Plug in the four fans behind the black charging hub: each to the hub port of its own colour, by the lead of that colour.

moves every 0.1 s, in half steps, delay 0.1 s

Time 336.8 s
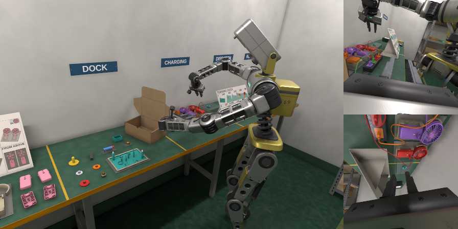C524 R564629642533578553415500553030e606565646 L537635551576500565565500424037e552613478

R496460433496480501500e483462482 L500500500500500500503
R497472452497486499500e485470484
R499484469497492499500e491480489
R500492486498496501500
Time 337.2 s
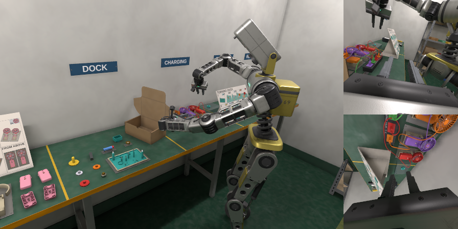C524 R563621629525580555409500541030e603558643 L537635551576500565565500424040e552613478

R499498496500498500503
hold
hold
hold
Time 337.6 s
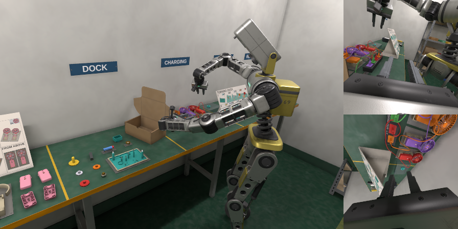C524 R563620628524580555408500540033e603556642 L537635551576500565565500424040e552612478

hold
hold
hold
hold
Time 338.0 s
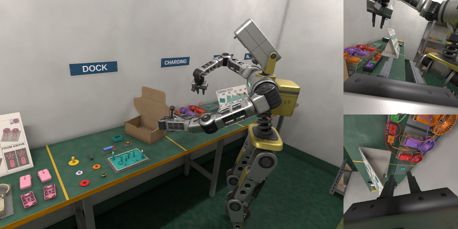C524 R563621628524580555408500540033e603556642 L537635551576500565565500424040e552612478

hold
hold
hold
hold
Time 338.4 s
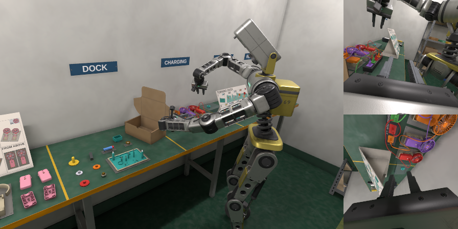C524 R563621628524580555408500540033e603556642 L537635551576500565565500424040e552612478

done
